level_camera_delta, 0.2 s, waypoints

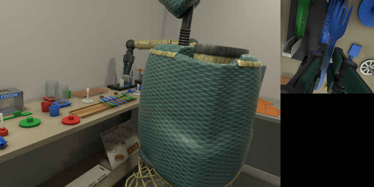R -89 261 1570, -7 99 -12, 85 0 -53, 11. Base. Camera 404, 3 26 96, 99 -10 0

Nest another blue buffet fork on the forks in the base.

R503509523500502500496 B500500500
